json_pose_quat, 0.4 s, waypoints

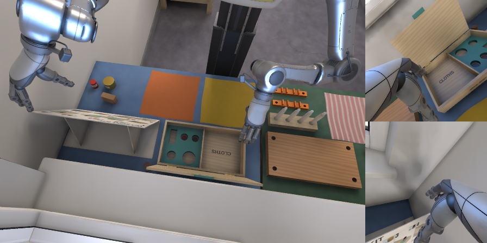R 700 -475 424, 0 0 -100, 75 -66 0, 104, tips 9 -10 133, 25 112 135, 6 113 135, -11 113 131. L 517 124 153, 0 0 -100, -100 0 0, 104, tips 9 10 133, 25 -112 135, 6 -113 135, -11 -113 131. Base. Camera 906 -38 926, -40 -10 -91, -26 97 1
{"right": {"position": [0.700, -0.475, 0.424], "rotation": [0.001, 0.912, 0.411, -0.001], "gripper": 0.104, "thumb": [0.009, -0.010, 0.133], "index": [0.025, 0.112, 0.135], "middle": [0.006, 0.113, 0.135], "ring": [-0.011, 0.113, 0.131]}, "left": {"position": [0.517, 0.124, 0.153], "rotation": [0.001, 0.709, -0.706, -0.001], "gripper": 0.104, "thumb": [0.009, 0.010, 0.133], "index": [0.025, -0.112, 0.135], "middle": [0.006, -0.113, 0.135], "ring": [-0.011, -0.113, 0.131]}, "base": [0.000, 0.000, 0.000]}

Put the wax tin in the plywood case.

{"right": {"position": [0.701, -0.477, 0.423], "rotation": [0.000, 0.912, 0.411, -0.002], "middle": [0.007, 0.113, 0.135]}, "left": {"position": [0.518, 0.122, 0.153], "rotation": [0.002, 0.709, -0.706, -0.003]}, "base": [0.031, 0.002, -0.085]}
